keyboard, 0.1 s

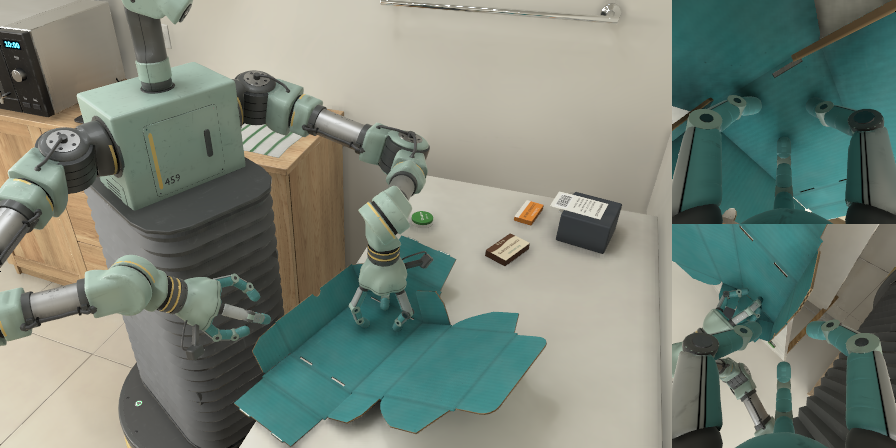R -172 749 813, 72 60 34, -63 37 69, 56, tips 0 -36 147, 31 18 147, -31 18 146. L 70 831 890, 0 100 0, 76 0 -65, 55, tips 0 35 147, 32 -18 147, -30 -18 147. Base. Camera 848, -2 56 83, 100 3 0

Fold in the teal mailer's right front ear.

R> d10 f6 s6 L> z3 thumb 0 1 0 index 0 -1 0
